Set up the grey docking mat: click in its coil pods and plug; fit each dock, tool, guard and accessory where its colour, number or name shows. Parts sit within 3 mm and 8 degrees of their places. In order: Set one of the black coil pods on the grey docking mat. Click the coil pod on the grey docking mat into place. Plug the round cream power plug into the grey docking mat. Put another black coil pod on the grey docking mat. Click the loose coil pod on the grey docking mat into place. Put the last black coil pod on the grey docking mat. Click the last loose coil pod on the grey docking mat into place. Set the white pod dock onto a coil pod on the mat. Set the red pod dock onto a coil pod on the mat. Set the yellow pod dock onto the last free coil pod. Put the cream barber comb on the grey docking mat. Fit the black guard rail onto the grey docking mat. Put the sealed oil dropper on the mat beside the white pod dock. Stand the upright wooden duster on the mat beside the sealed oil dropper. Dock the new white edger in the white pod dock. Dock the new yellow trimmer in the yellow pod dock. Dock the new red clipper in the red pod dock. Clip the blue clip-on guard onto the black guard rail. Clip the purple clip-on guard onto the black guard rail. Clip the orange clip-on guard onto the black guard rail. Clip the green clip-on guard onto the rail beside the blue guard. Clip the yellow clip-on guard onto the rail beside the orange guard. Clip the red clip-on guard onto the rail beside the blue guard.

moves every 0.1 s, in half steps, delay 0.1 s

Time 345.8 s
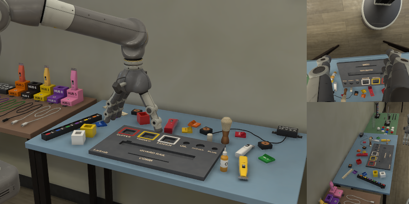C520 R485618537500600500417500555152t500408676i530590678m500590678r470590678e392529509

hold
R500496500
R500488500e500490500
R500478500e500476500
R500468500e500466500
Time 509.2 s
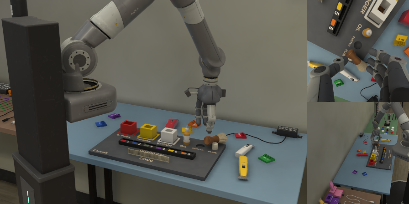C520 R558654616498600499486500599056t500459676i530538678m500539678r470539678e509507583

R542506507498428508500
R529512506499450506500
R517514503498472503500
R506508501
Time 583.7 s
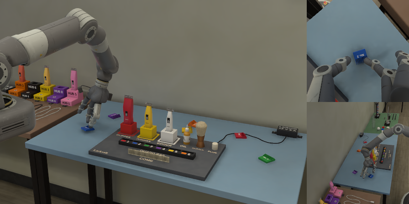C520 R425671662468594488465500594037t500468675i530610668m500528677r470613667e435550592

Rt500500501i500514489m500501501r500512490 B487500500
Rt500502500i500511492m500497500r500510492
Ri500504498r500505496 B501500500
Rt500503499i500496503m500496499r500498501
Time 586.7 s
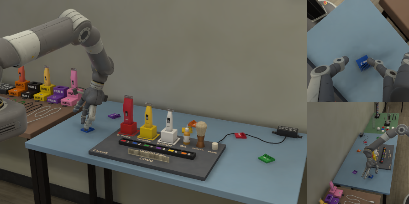C520 R421671658468594488465500594053t500461676i530625657m500537678r470623658e431550586

R500482500
R500484500
R500490500
hold
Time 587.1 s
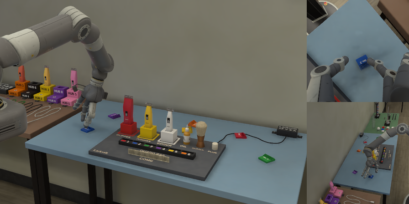C520 R421667658468594488465500594053t500461676i530625657m500537678r470623658e431547585

hold
B501500500
B509500500
B522500500
B531500500
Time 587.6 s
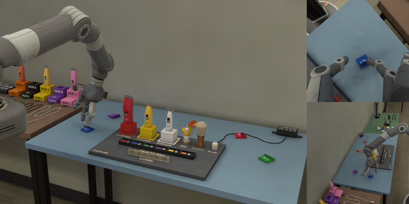C520 R422667659468594488465500593053t500461676i530625657m500537678r470623658e431547586

B530500500
B517500500
hold
hold
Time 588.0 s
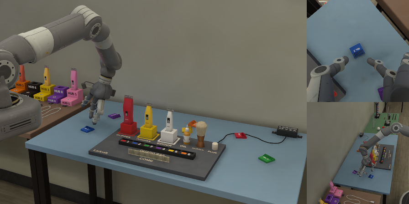C520 R430668669468594488465500593053t500461676i530625657m500537678r470623658e438547596

hold
hold
hold
hold
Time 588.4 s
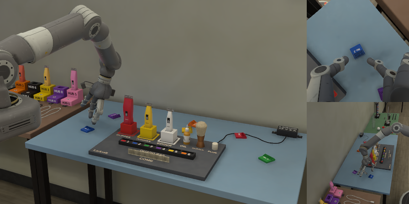C520 R429667668468594488465500593053t500461676i530625657m500537678r470623658e438547595

R498492499500496500500
R497486501500488500500
R492494502501470498500
R486508503501452498500
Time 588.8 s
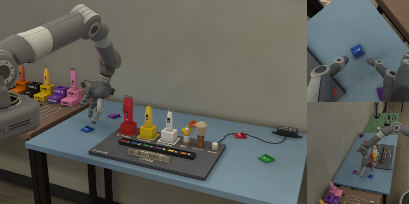C520 R429665668468594487461500592053t500461676i530625657m500537678r470623658e438547595

R483522504498446499500
R485526505498448499500
R489524503500462500500
R494518501500480500500
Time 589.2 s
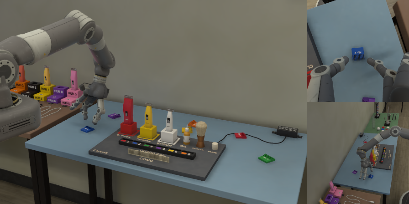C520 R426669669476594476429500570053t500461676i530625657m500537678r470623658e431553601

R498510499500492500500
hold
R500500500
hold
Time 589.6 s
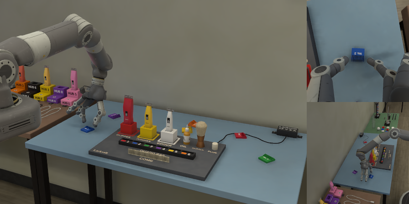C520 R425672669479594474422500563053t500461676i530625657m500537678r470623658e429556603

R500502500
R500510500
R500520500
R500526500
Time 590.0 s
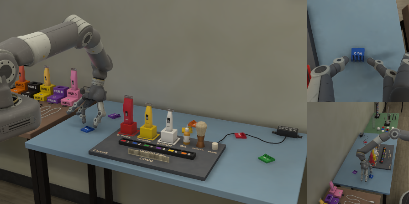C520 R425673669479594474422500563053t500461676i530625657m500537678r470623658e429557603

R502524501
R500514500
R500504500
hold
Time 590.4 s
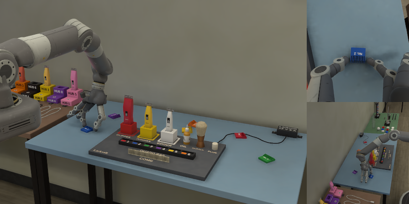C520 R425677669479594473422500563054t500461676i530625657m500537678r470623658e429561604

hold
Rt500509500m500492500
Rt500502500m500498500
Rt500504499i500497503m500496499r500499501
Rt500504499i500495504m500496499r500496503
Ri500494505r500495504
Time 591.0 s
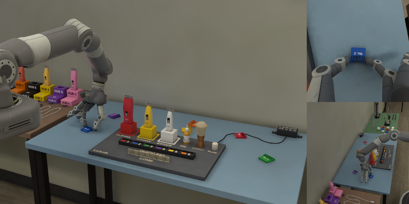C520 R425677669479594473422500563046t500464676i530624657m500534678r470623658e429560604

Ri500495504m500497500r500496503
Ri500494505r500494504
Ri500494504r500494504
Rt500503500i500496503m500497500r500494504
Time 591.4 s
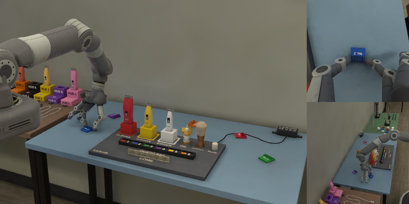C520 R425677669479594474422500563043t500466675i530617663m500531677r470617663e429560604

Ri500498501r500496503
Ri500497502
Rm500496499
Rt500503499
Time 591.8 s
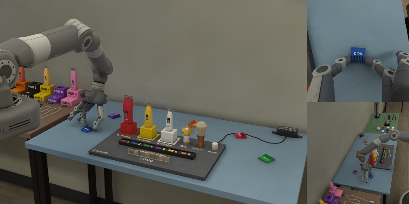C520 R425677669479594474422500563042t500466676i530611667m500531678r470611668e429560604

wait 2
R500488500
R500474500
R500466500
R501470498
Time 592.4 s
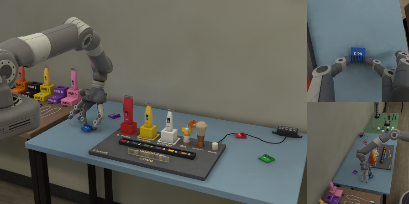C520 R425675669479594474422500563042t500466675i530611668m500531678r470611668e429558603

R500482500
hold
hold
hold
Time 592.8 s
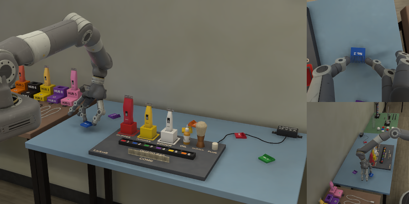C520 R425671669479594474422500563042t500466675i530611668m500531678r470611668e429555603

B496500500
B484500500
B471500500
B468500500
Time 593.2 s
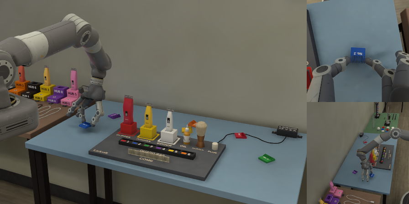C520 R423671666478594473422500563042t500466675i530611668m500531678r470611668e427555600

B477500500
hold
hold
hold
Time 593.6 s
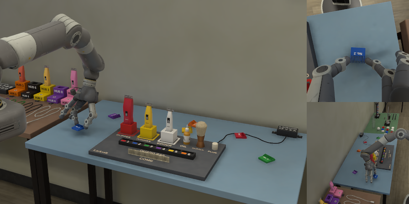C520 R417671659479594474422500563042t500466675i530611668m500531678r470611668e421555593

hold
hold
hold
R504488498503500499500
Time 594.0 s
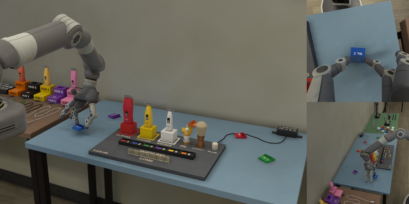C520 R418671659479594474422500563042t500466675i530611668m500531678r470611668e422555593

R510474492507500497500
R526472481514498492500
R538476469523498489500
R546478463529498487500
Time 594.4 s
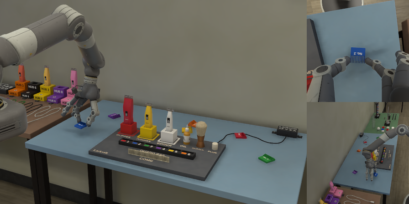C520 R422666656483597481422498562042t500466675i530611668m500531678r470611668e425546589

R555482456534496483500e543412426
R560488452538496481500e539418421
R560490452539496482500
R555492452537496483500
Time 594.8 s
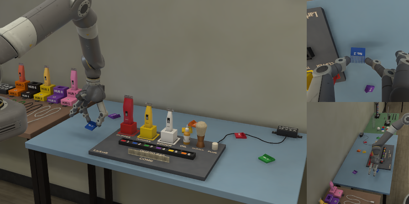C520 R435663647496600508420492559042t500466675i530611668m500531678r470611668e434527573

R551494456532496482500
R549496462531496484500
R543496468528496485500
R538496469525498487500
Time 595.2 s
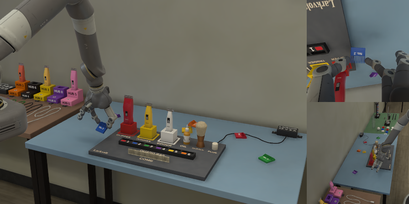C520 R446662638508594532417488554042t500466675i530611668m500531678r470610668e432514564

R533494473522498488500e425482541
R535494474523498486500e446494535
R542494470526498485500e475506522
R554494463530498481500e512516507
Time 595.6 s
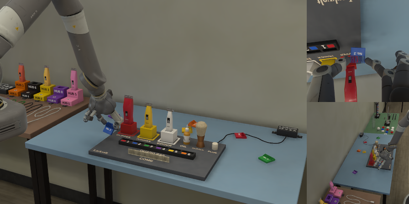C520 R454660632516586549415486551042t500466675i530611668m500531678r470610668e418509571

R559496457535498477500e552528488
R565496451539498475500e586540466
R566496449539498475500e602554457
R568498450541498476500
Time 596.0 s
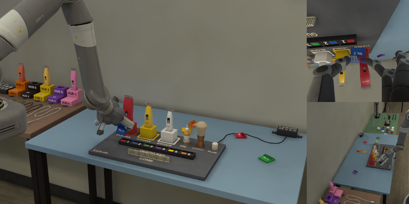C520 R468659623528566570412488546042t500466675i530611668m500531678r470610668e428514568

R567504452542496474500
R564514453542498474500
R544524466529500483500
R518528485514500492500
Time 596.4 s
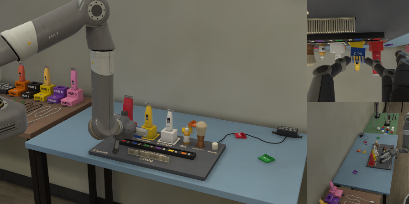C520 R483660612537538585410492543042t500466675i530611668m500531678r470610668e451532557

R500518500
hold
hold
hold
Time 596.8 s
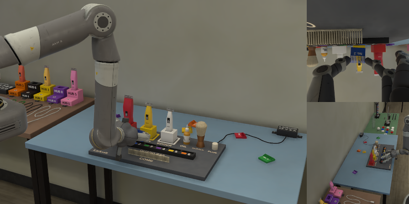C520 R484663612537534586410492542042t500466675i530611668m500531678r470610668e456540554

hold
hold
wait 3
R499506502504498498500
R499512502505498496500
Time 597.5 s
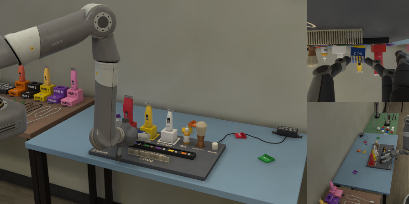C520 R484663612537534586410492542042t500466675i530611668m500531678r470610668e456540554

R502512501
R502508501
R500506500
R501508498
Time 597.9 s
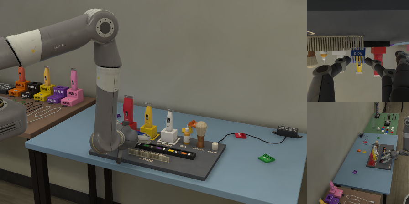C520 R484665612537532587409493541042t500466675i530611668m500531678r470610668e458544554

R500510500
R499510502
R499506502
R500502500
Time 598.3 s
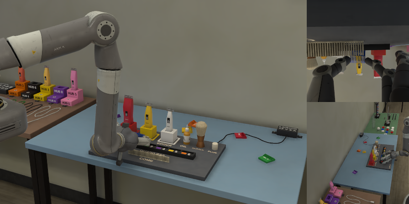C520 R484667612537532587409493541042t500466675i530611668m500531678r470610668e458546554

hold
hold
Rt500501500m500498500
Rt500501500m500499500
Rt500498500m500501500
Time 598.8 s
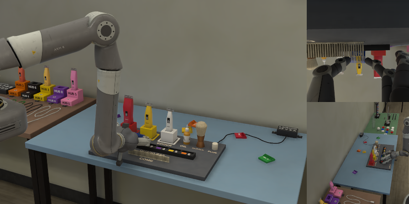C520 R484667612537532587409493541042t500466675i530611668m500531678r470610668e458546554

Rt500497500m500503500
Rt500496500m500504500
Ri500502499m500504500r500502499
Rt500497500i500507495m500503500r500507495
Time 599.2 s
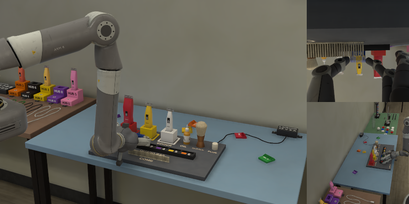C520 R484667612537532587409493541047t500463676i530611668m500534678r470610668e458546554

Ri500510493m500502500r500510493
R500492500i500509492r500510492
R500478500i500507494m500501500r500507494
R490458508499502506500
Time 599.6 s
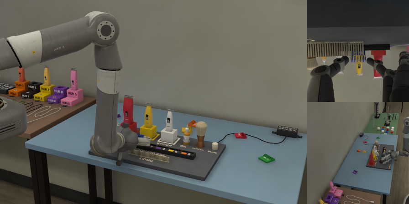C520 R484667612537532587409493541053t500461676i530620661m500537678r470620661e458546554

R473438521498504518500i500503498r500502498
R452440541494506532500r500502499
R429464562491510549500
R416488575489516556500
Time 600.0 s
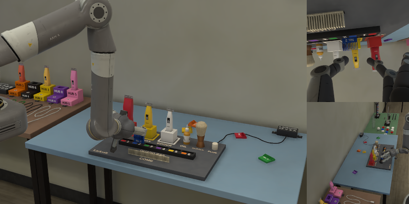C520 R478655617535538586412481544053t500461676i530625657m500537678r470624657e451530555

R411502579486518557500
R412506578486520557500r500501499
R412506578484522556500
R413506576483524555500i500500499
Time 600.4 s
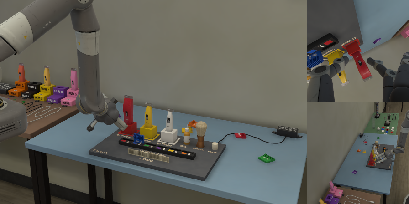C520 R459655634525559577435451558053t500461676i530624657m500537678r470623658e437517562

R412508578481526554500
R414508579480528551500i500501499
R415508577477528549500
R413508576475530548500
